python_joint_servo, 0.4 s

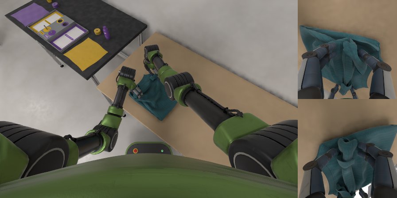R joints -19 46 30 6 -61 147, 654 -47 49, -24 -36 -90, -59 -68 43, 52, tips 0 -35 145, 12 34 147, -12 34 147. L joints -14 8 89 -12 -88 -116, 495 83 49, -23 -36 -90, 59 68 -42, 52, tips 0 35 146, 12 -34 147, -12 -34 147. Torso joints 697. Base. Head 0 66. Camera 94 1 879, 40 0 -91, 0 -100 0
right.servo_j([-0.339, 0.798, 0.520, 0.099, -1.070, 2.558])
right.gripper.move(0.052)
right.move_thumb(0.000, -0.035, 0.145)
right.move_index(0.012, 0.034, 0.147)
right.move_middle(-0.012, 0.034, 0.147)
left.servo_j([-0.246, 0.144, 1.560, -0.211, -1.542, -2.020])
left.gripper.move(0.052)
left.move_thumb(0.000, 0.035, 0.146)
left.move_index(0.012, -0.034, 0.147)
left.move_middle(-0.012, -0.034, 0.147)
torso.move(0.697)
base.move(0.000, 0.000, 0.000)
head.move(0.001, 1.152)

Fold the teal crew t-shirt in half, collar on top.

right.servo_j([-0.343, 0.806, 0.519, 0.114, -1.051, 2.556])
right.move_thumb(0.000, -0.036, 0.145)
right.move_index(0.012, 0.034, 0.146)
left.servo_j([-0.240, 0.149, 1.567, -0.236, -1.540, -2.029])
left.gripper.move(0.053)
left.move_thumb(0.000, 0.036, 0.145)
left.move_index(0.012, -0.035, 0.147)
